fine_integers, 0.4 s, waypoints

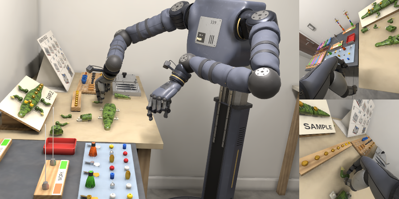R 420 -341 33, -1 0 -100, -13 -99 0, 2, tips 15 35 124, 16 60 125, 7 44 65, -10 40 58, -21 40 53. L 420 99 103, 0 0 -100, -100 0 0, 34, tips 15 -13 124, 15 -80 125, 6 -43 74, -10 -41 66, -21 -39 60. Base. Camera 1177 1020 527, -58 -76 -29, -81 59 9
41995,-34109,3289,-31321,2109,111,231,1526,3476,12382,1558,6022,12504,682,4393,6518,-959,4025,5837,-2131,4004,5284,42044,9948,10299,22167,-22249,-14,3398,1526,-1272,12415,1510,-8021,12548,632,-4318,7392,-984,-4059,6618,-2109,-3905,5952,0,0,0

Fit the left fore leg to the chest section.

42206,-32708,5793,-31390,-1115,-10,0,1581,4176,12172,1639,5292,12265,679,4441,6343,-959,4149,5603,-2123,4086,5186,42033,9959,10304,22169,-22250,-10,3396,1496,-1247,12414,1466,-8040,12540,633,-4369,7340,-986,-4057,6567,-2154,-3868,5904,1,0,0
